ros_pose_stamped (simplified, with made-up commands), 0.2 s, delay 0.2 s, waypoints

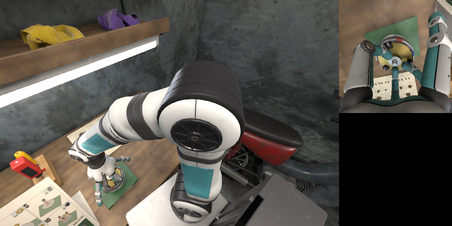R 342 213 99, 0 0 -100, 86 51 0, 30, tips 0 -24 132, 98 -32 141, 13 18 132, -14 18 133, -97 -32 141. Base. Camera 5 139 730, 56 -43 -71, -61 -79 0
pose: {position: {x: 0.3418, y: 0.2132, z: 0.0989}, orientation: {x: 0.496, y: 0.868, z: 0.000, w: 0.000}}
gripper: {position: 0.0304}
thumb: {thumb_x: 0.0000, thumb_y: -0.0238, thumb_z: 0.1324}
index: {index_x: 0.0979, index_y: -0.0315, index_z: 0.1408}
middle: {middle_x: 0.0130, middle_y: 0.0183, middle_z: 0.1324}
ring: {ring_x: -0.0145, ring_y: 0.0184, ring_z: 0.1326}
little: {little_x: -0.0973, little_y: -0.0315, little_z: 0.1410}
base: {forward: 0.0000, left: 0.0000, turn_left: 0.000}

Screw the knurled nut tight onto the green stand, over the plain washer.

pose: {position: {x: 0.3424, y: 0.2128, z: 0.1002}, orientation: {x: 0.496, y: 0.868, z: 0.000, w: 0.001}}
gripper: {position: 0.0381}
thumb: {thumb_x: 0.0000, thumb_y: -0.0272, thumb_z: 0.1323}
index: {index_x: 0.1136, index_y: -0.0371, index_z: 0.1287}
middle: {middle_x: 0.0155, middle_y: 0.0222, middle_z: 0.1324}
ring: {ring_x: -0.0161, ring_y: 0.0219, ring_z: 0.1326}
little: {little_x: -0.1123, little_y: -0.0360, little_z: 0.1293}
base: {forward: -0.0003, left: 0.0003, turn_left: 0.000}
